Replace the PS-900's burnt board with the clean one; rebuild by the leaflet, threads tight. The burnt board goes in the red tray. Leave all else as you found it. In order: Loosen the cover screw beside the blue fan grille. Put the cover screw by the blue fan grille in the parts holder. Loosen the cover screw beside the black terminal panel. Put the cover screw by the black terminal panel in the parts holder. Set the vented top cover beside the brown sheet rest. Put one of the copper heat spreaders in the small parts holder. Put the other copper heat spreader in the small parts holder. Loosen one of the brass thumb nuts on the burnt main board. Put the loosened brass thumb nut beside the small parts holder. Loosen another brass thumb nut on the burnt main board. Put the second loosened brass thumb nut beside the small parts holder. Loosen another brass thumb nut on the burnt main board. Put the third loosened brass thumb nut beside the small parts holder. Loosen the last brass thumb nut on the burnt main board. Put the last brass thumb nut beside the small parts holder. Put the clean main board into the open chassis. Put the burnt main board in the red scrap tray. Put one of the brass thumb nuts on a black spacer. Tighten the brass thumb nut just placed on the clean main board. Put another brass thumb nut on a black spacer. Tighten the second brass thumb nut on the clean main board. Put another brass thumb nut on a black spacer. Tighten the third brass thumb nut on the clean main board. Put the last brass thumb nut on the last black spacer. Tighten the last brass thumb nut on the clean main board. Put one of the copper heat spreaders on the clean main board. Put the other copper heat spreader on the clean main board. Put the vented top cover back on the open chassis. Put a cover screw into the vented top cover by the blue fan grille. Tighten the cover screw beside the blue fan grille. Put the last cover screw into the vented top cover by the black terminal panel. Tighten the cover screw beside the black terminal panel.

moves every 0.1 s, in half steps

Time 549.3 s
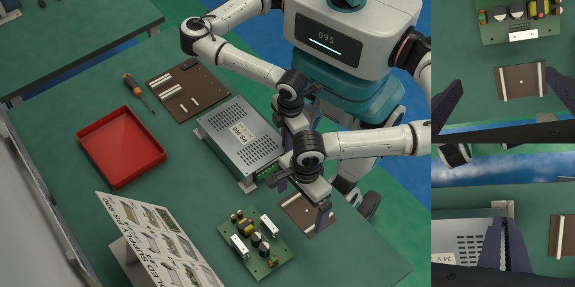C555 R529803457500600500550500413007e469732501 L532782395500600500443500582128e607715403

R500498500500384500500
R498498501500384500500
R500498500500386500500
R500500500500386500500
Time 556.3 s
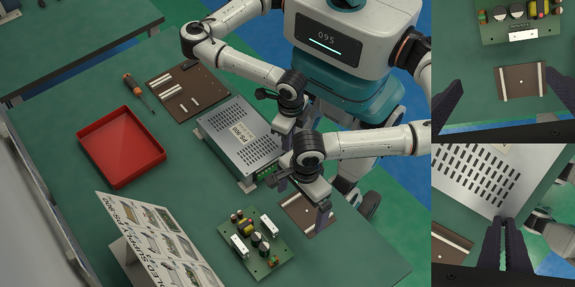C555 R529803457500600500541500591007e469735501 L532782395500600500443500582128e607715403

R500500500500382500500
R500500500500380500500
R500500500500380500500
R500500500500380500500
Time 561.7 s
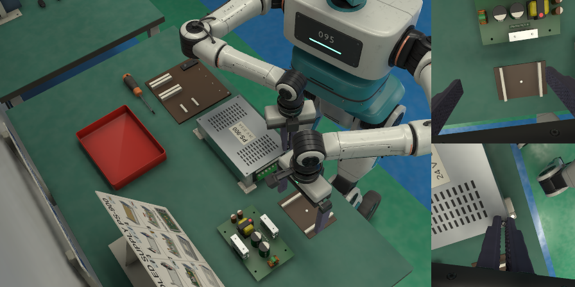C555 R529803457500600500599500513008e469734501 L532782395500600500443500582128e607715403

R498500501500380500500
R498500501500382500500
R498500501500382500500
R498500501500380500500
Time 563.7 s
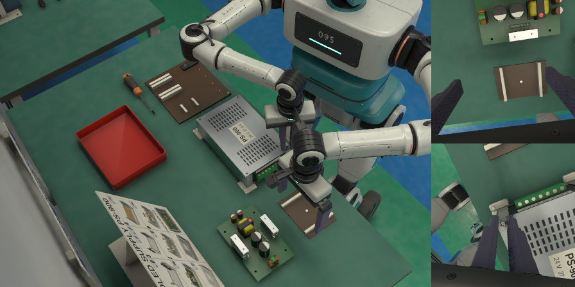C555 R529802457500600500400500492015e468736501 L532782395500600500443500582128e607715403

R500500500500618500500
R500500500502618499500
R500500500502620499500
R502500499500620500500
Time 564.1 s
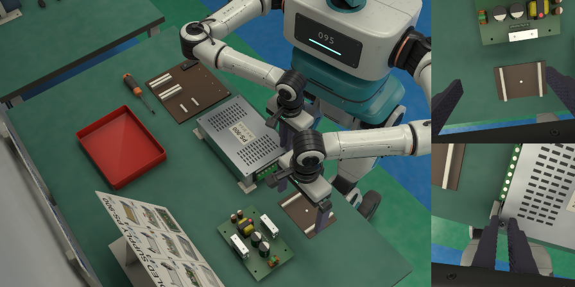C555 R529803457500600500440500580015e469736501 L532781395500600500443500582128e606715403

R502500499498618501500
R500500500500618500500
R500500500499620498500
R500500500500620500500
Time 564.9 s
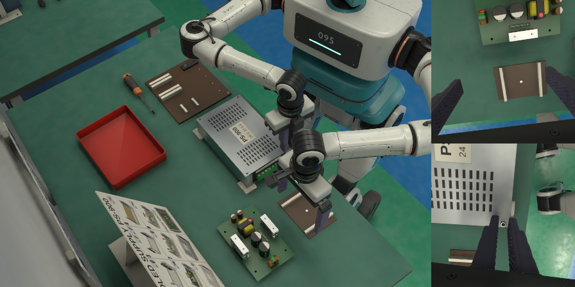C555 R529803457500600500586500550015e469734501 L532782396500600500443500582128e606715403

R500500500500620500500
R500500500500618500500
R500500500500618500500
R500500500500620500500
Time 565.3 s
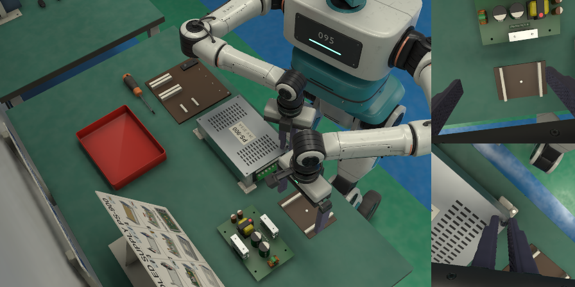C555 R529803457500600500593500464015e469734502 L532782396500600500443500582128e606715403

R500500500500620500500
R500500500500618500500
R501500502500618500500e504486498
R501500502500620500500
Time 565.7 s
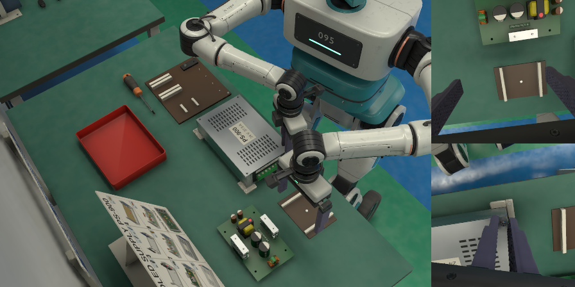C555 R529803457500600500519500402015e469732502 L532782395500600500443500582128e606715403

R500500500500612500485
R500500500500570500500
hold
R500500500500504500500
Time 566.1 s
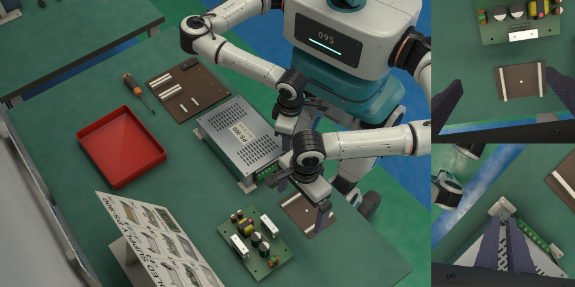C555 R529803457500600500466500406008e469731502 L532782395500600500443500582128e607715403

hold
hold
hold
hold
R500500500500450500500
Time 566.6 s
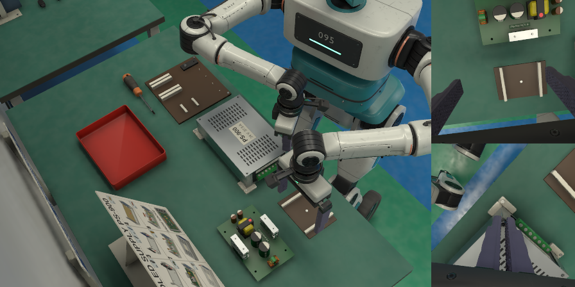C555 R529803457500600500465500406008e469731502 L532782395500600500443500582128e607715403

R500500500500400500500
R500500500500382500500
R500500500500382500500
R500500500500380500500
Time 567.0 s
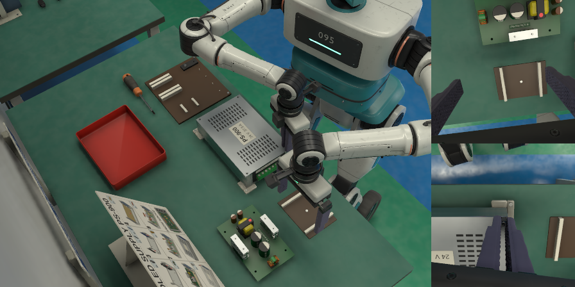C555 R529803457500600500554500416008e469732502 L532782395500600500443500582128e607715403

R500500500500380500500
R500500500500380500500
R500500500500382500500
R500500500500382500500
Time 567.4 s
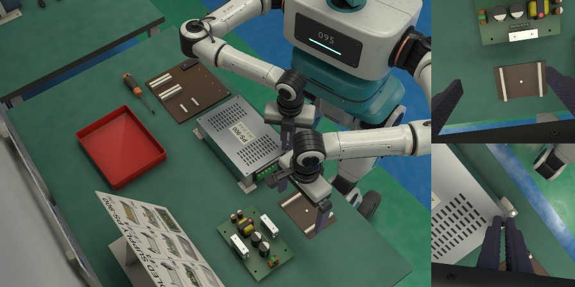C555 R529803457500600500599500490008e469734502 L532782395500600500443500582128e607715403

R500500500500380500500
R500500500500380500500
R500500500498380501500
R500500500498382501500
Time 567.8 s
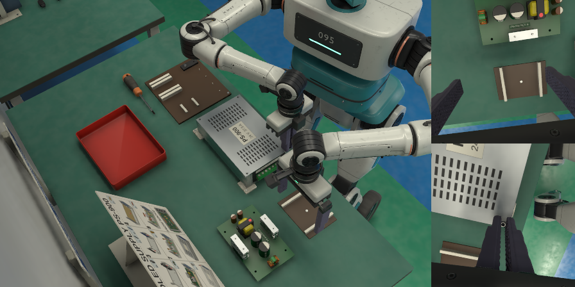C555 R529802457500600500577500564008e469735501 L532782395500600500443500582128e607715403

R500500500500382500500
R500500500500380500500
R500500500500380500500
R500500500500382500500
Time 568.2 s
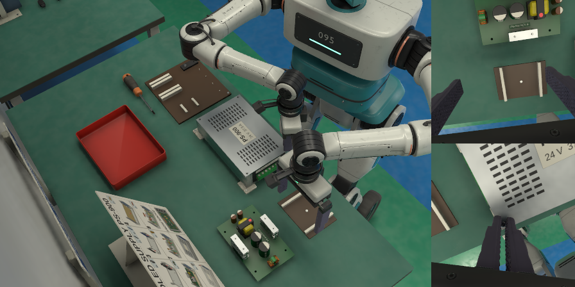C555 R529802457500600500487500599008e468736502 L532782395500600500443500582128e607715403

R500500500500382500500
R500500500500380500500
R500500500500380500500
R500500500500380500500e500494500
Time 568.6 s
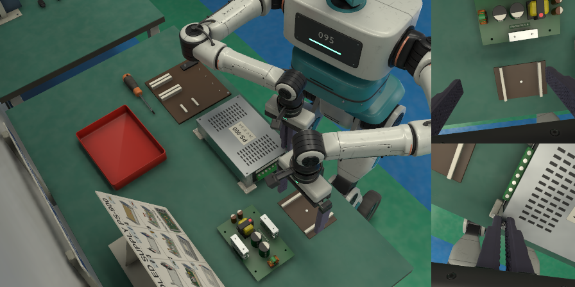C555 R529802457501600500414500551008e468737501 L532782395500600500443500582128e607715403

R500502500498380501500
R500502500498382501500
R500502500500382500500
R500502500501380502500
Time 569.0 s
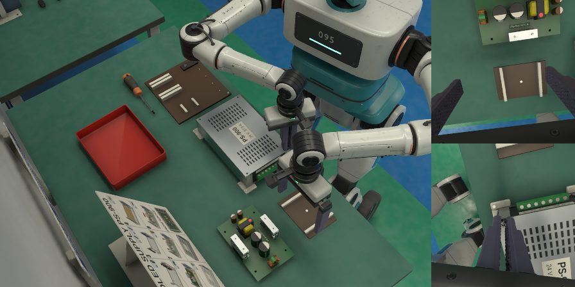C555 R529802457501600500406500465008e468737502 L532782396500600500443500582128e607715403

R500502500501396502510
R500502500500480500507
R500502500500570500500
R500502500500612500500
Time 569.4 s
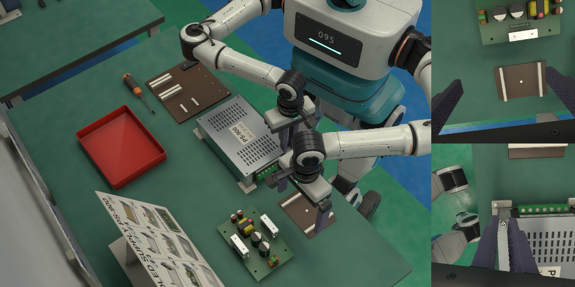C555 R529803457500600500405500469015e469737501 L532782396500600500443500582128e607715403

R500500500500620500500
R500498500500620500500
R500500500500620500500
R500500500500620500500
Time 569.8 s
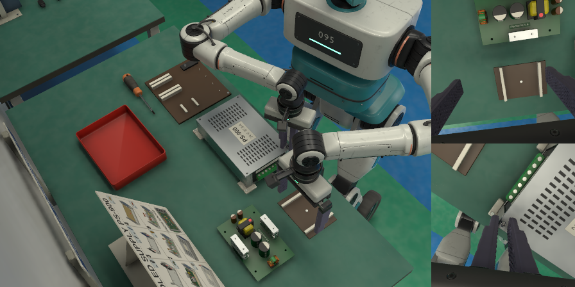C555 R529803457500600500417500556015e469737501 L532782395500600500443500582128e607715403

R500500500500620500500
R500500500500618500500
R500500500500618500500
R500500500499620498500e497490504
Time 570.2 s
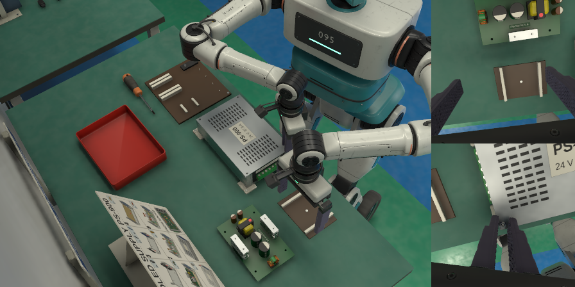C555 R529803457500600500481500598015e469736501 L532782395500600500443500582128e607715403

R500500500499620498500
R500500500500618500500
R500500500500618500500
R500500500500620500500
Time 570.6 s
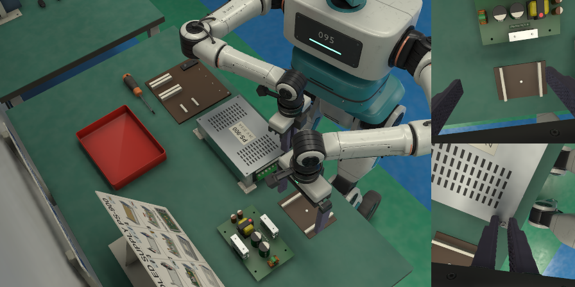C555 R529803457500600500573500568015e469735501 L532782395500600500443500582128e607715403

R498500501500620500500
R500500500500618500500
R500500500500618500500
R500500500500620500500
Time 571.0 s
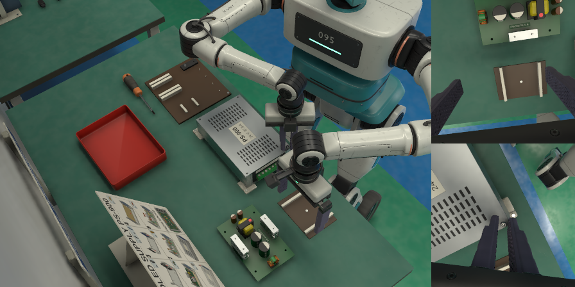C555 R529803457500600500599500485015e469734502 L532782395500600500443500582128e607715403

R500500500500620500500
R500500500500620500500
R500500500500618500500
R500500500500618500500
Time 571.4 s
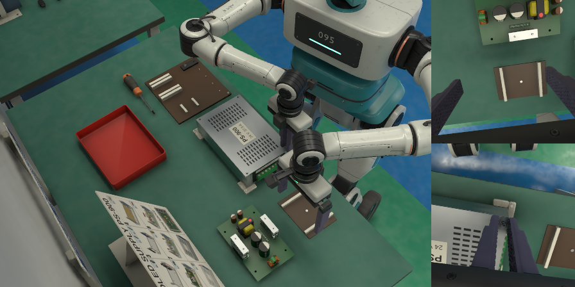C555 R529803457500600500559500420015e469733502 L532782395500600500443500582128e607715403

R500500500500620500500
R500500500500620500500e504488498
R500500500500610500485
R500500500500570500500
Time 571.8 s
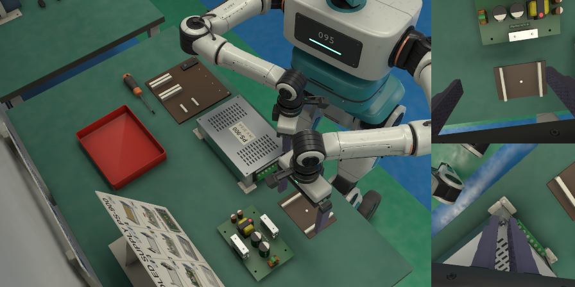C555 R529803457500600500476500403015e469731502 L532782395500600500443500582128e607715403

R500500500
R500500500500504500500
hold
hold
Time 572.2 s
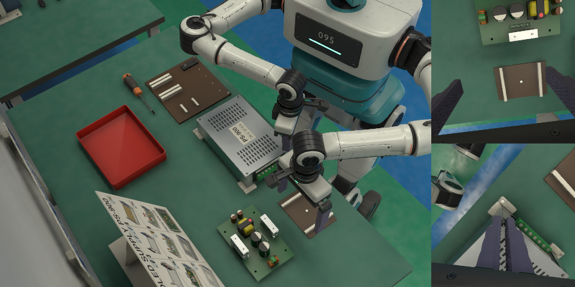C555 R529803457500600500465500406008e469731502 L532782395500600500443500582128e607715403

hold
hold
R500500500500450500500
R500500500500400500500
R500500500500382500500
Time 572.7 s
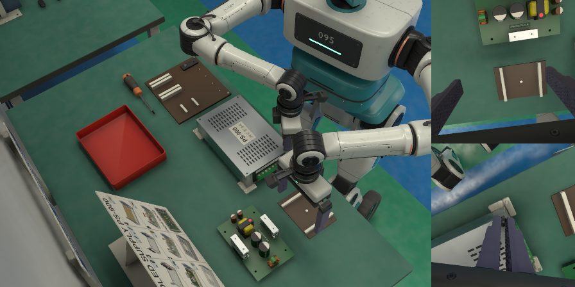C555 R529803457500600500512500401008e469732502 L532782395500600500443500582128e607715403

R500500500500382500500
R500500500500382500500
R500500500500380500500
R500500500500380500500
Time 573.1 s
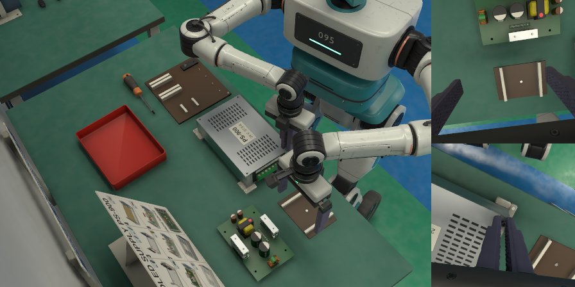C555 R529803457500600500585500448008e469733502 L532782395500600500443500582128e607715403

R500498500500380500500
R500498500500382500500
R500498500500382500500
R498498501500380500500
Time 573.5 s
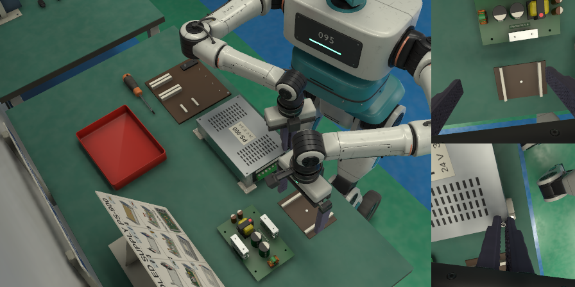C555 R529803457500600500597500523008e469735501 L532782395500600500443500582128e607715403

R498498501500380500500
R498498501500382500500
R498498501500382500500
R498498501500380500500
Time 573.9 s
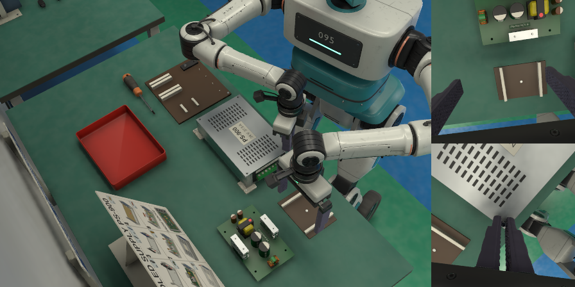C555 R529802457501600500532500595008e468736502 L532782395500600500443500582128e607715403

R500500500500380500500
R500502500500380500500
R500500500498382501500e500498500
R500500500498382501500
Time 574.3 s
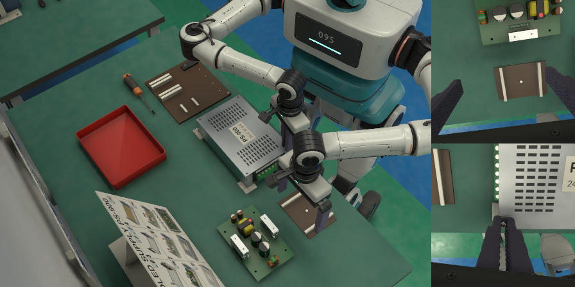C555 R529802457500600500455500589008e468736502 L532782396500600500443500582128e606715403

R500500500500380500500
R500500500501380502500
R500500500501382502500
R500500500500382500500
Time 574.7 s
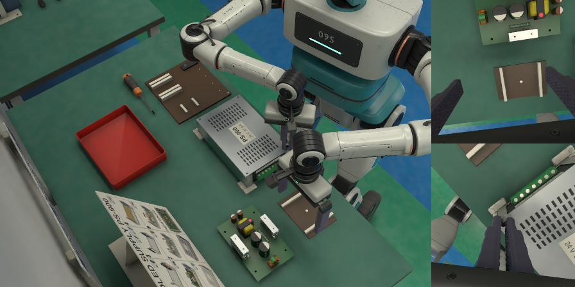C555 R529802457500600500400500509008e469737501 L532782396500600500443500582128e606715403

R500500500500388500500
R500496500500430500500
R500494500500476500500
R500494500500496500500
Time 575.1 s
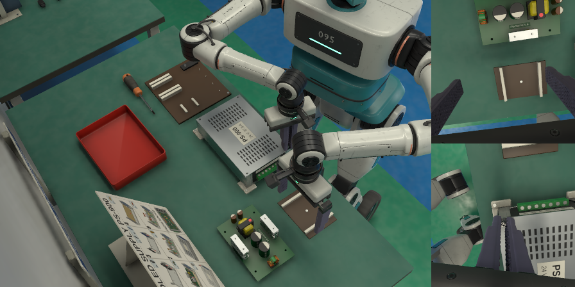C555 R529802457500600500405500467008e469737501 L532782395500600500443500582128e607715403

hold
R500500500
hold
R500498500
R500490500
R496478502500502500500
